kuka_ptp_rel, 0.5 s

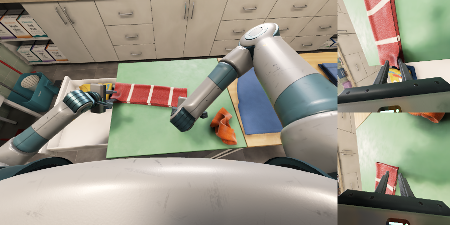R joints 81 10 -129 133 -150 101 54, 463 -70 853, 63 -9 -77, -76 12 -64, 34. L joints 6 52 -28 132 -156 72 -48, 530 309 853, 62 -9 -78, -77 12 -63, 34. Torso joints 762. Base. Head 0 63. Camera 117 2 1467, 45 0 -89, 0 -100 0

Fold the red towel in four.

R: PTP_REL {A1 1.29, A2 2.48, A3 4.44, A4 1.37, A5 7.95, A6 -5.68, A7 -3.15}
L: PTP_REL {A1 3.97, A2 1.03, A3 -0.93, A4 1.38, A5 7.94, A6 8.58, A7 0.17}
